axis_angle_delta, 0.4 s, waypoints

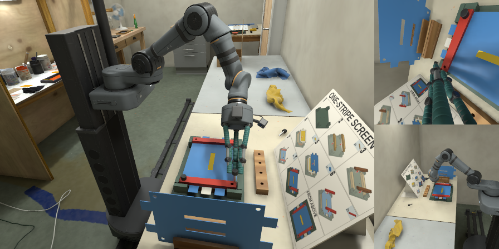R 582 -343 96, 2 -75 -66, -87 32 -39, 21. Base. Camera 583 -860 572, -22 83 -52, 97 22 -7

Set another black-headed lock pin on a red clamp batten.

position: -0.2 0.0 -0.1; rotation: 0.41 0.71 0.57 0.8; gripper: 1.0
base: 0.0 0.0 0.0
